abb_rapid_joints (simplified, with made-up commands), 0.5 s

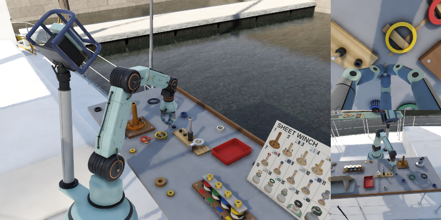R joints -4 11 98 3 58 -78, 466 46 77, 3 6 -100, 17 98 7, 3, tips 0 -10 146, 7 4 146, -10 5 146. Torso joints 140. Base. Camera -633 -838 941, 67 56 -49, 61 -79 -5
MoveAbsJ [-3.8,10.8,97.6,3.3,58.3,-78.4], v10, fine, tool0;
g_MoveTo 3.4;
Set_thumb [0.0,-10.1,145.8];
Set_index [7.1,4.0,146.2];
Set_middle [-9.5,5.3,145.8];
Set_torso [140.0];
Set_base [0.0,0.0,0.0];

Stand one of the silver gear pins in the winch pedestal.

MoveAbsJ [-16.5,1.8,112.9,9.0,47.0,-60.4], v300, fine, tool0;
g_MoveTo 0.0;
Set_thumb [0.0,-4.5,143.0];
Set_index [0.1,0.0,142.2];
Set_middle [-2.1,0.9,141.1];
Set_base [0.1,-0.1,0.0];
